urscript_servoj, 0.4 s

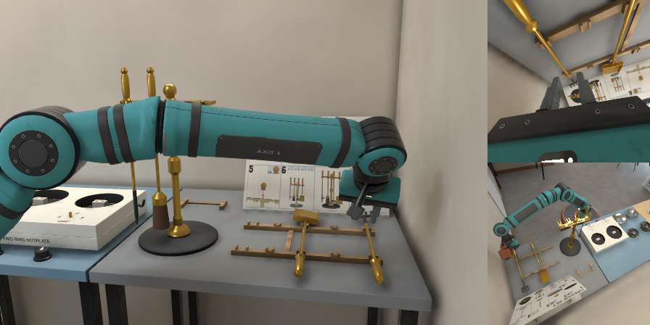R joints 66 41 56 37 74 -72, 586 -877 105, 60 7 -79, 1 99 10, 29. Base. Camera -295 -881 425, 93 29 -23, 29 -96 -2
servoj([1.1591, 0.7086, 0.9857, 0.6524, 1.2932, -1.2533])
rq_move(187)
set_base([0.000, 0.000, 0.0000])

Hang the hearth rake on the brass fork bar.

servoj([1.1621, 0.7584, 0.9022, 0.6321, 1.3141, -1.3820])
set_base([0.000, 0.000, 0.0001])
